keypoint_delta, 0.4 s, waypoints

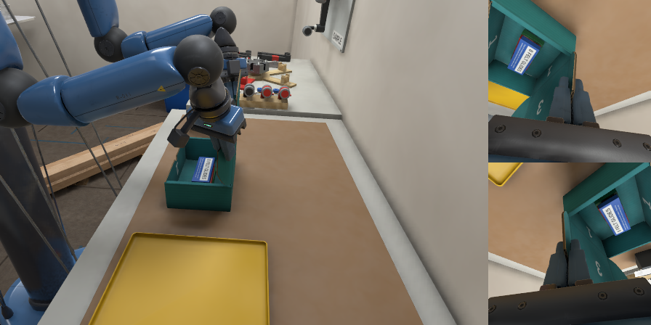R -20 323 556, 19 91 37, -88 -1 48, 7. L -15 324 825, 17 91 -38, 90 2 43, 7. Base. Camera 512, 3 53 85, 100 -5 0

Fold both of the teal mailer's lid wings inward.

R457503541536497446566498457 L456502461537498553567499540 B500500500
